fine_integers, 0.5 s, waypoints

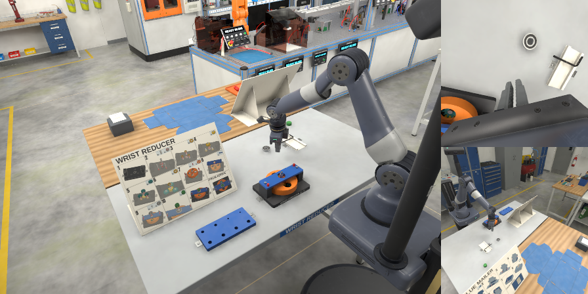R 545 84 75, 11 -15 -98, 63 -75 18, 8. Base. Camera -297 797 834, 74 -37 -56, -49 -87 -8
54473,8428,7478,27858,10104,811,841,0,0,0

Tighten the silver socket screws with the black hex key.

60269,-1718,5603,23291,17629,2184,920,1,3,0
